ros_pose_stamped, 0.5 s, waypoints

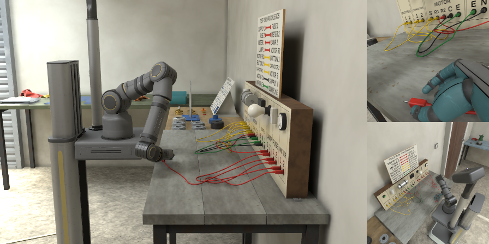R 261 -67 21, -21 82 -53, 97 25 0, 13, tips 13 21 104, 13 57 105, 5 36 62. Base. Camera 318 -1593 499, 2 98 -21, 100 -2 0
pose: {position: {x: 0.2613, y: -0.0674, z: 0.0206}, orientation: {x: -0.536, y: -0.691, z: -0.298, w: 0.382}}
gripper: {position: 0.0132}
thumb: {thumb_x: 0.0131, thumb_y: 0.0209, thumb_z: 0.1038}
index: {index_x: 0.0131, index_y: 0.0572, index_z: 0.1050}
middle: {middle_x: 0.0050, middle_y: 0.0363, middle_z: 0.0617}
base: {forward: 0.0000, left: 0.0000, turn_left: 0.000}

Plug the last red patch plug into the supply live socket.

pose: {position: {x: 0.2590, y: -0.0610, z: 0.0082}, orientation: {x: -0.538, y: -0.690, z: -0.298, w: 0.381}}
gripper: {position: 0.0137}
thumb: {thumb_x: 0.0127, thumb_y: 0.0208, thumb_z: 0.1042}
index: {index_x: 0.0126, index_y: 0.0586, index_z: 0.1052}
middle: {middle_x: 0.0052, middle_y: 0.0367, middle_z: 0.0626}
base: {forward: 0.0000, left: 0.0002, turn_left: 0.000}
